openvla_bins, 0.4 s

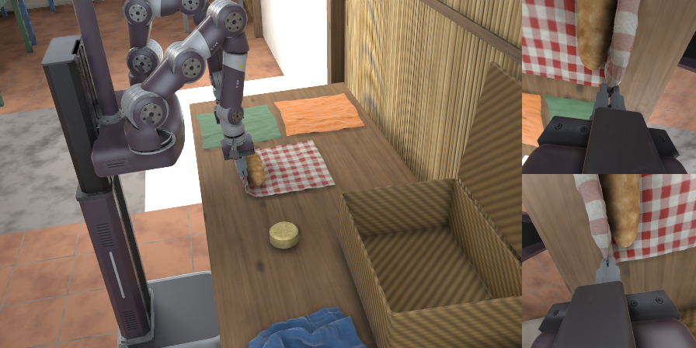R -57 -9 1720, 14 77 62, 98 -22 4, 2. L -94 -129 1910, 18 85 49, -97 22 -4, 9. Base. Camera 1011, -8 -84 -54

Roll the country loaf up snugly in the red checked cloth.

129 126 128 120 132 124 3 130 128 127 138 127 127 12 128 128 128
